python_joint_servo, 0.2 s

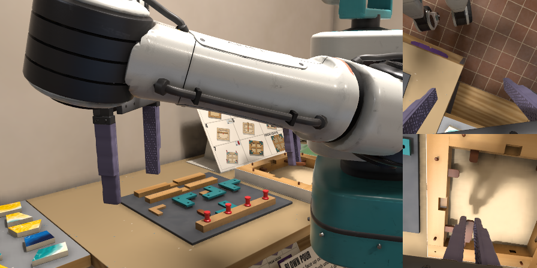R joints 74 109 -87 106 -83 86 27, 224 -554 79, -15 9 -98, -52 -85 0, 15. L joints 108 40 -89 109 108 -97 71, 405 150 241, 0 0 -100, 0 100 0, 128. Torso joints 352. Base. Camera 104 704 458, 31 -92 -23, -95 -32 -2
right.servo_j([1.289, 1.904, -1.515, 1.846, -1.456, 1.498, 0.479])
right.gripper.move(0.015)
left.servo_j([1.889, 0.694, -1.553, 1.904, 1.877, -1.698, 1.231])
left.gripper.move(0.128)
torso.move(0.352)
base.move(0.000, 0.000, 0.000)

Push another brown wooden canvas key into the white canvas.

right.servo_j([1.291, 1.993, -1.558, 1.800, -1.448, 1.491, 0.330])
right.gripper.move(0.000)
left.servo_j([1.886, 0.694, -1.555, 1.906, 1.872, -1.694, 1.233])
torso.move(0.355)
